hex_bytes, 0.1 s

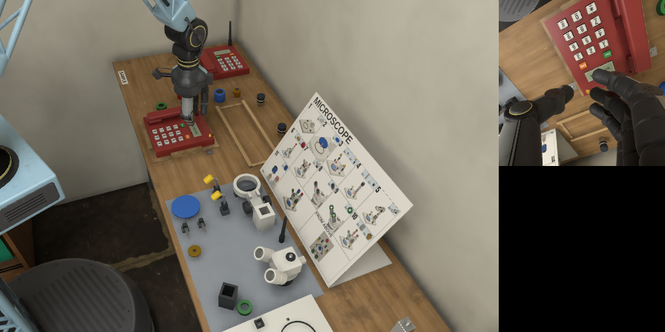R -133 797 966, 0 100 3, 10 -3 99, 24, tips 0 -25 175, 30 24 177, 0 23 178, -30 24 177. Base. Camera 933, 4 72 69, 100 -5 0

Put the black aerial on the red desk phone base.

71A7357CB8047F190EE458008787CF8007C07EA8007BB7EB8007C67EA800800800
